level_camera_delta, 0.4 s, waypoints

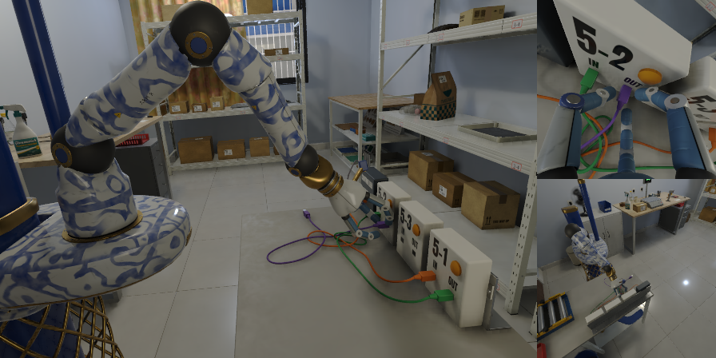R 237 372 702, 71 70 5, 4 3 -100, 32, tips 0 -26 146, 19 12 145, -21 13 146. Base. Camera 1224, -2 32 95, 100 8 0

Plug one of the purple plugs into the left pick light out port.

R496497500500500500504t500500500i507502502m500501500
